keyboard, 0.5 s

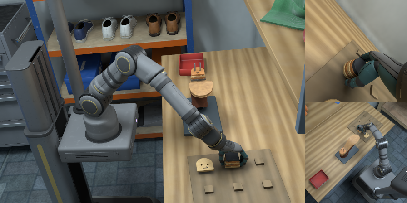R 174 976 951, 0 100 2, 100 0 -1, 49, tips 13 8 105, 18 69 105, 3 69 105. Base. Camera 1002, -6 58 81, 99 10 0

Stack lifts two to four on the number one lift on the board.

> r36 w2 z21 thumb 0 -12 0 index 0 12 0 middle 0 11 0
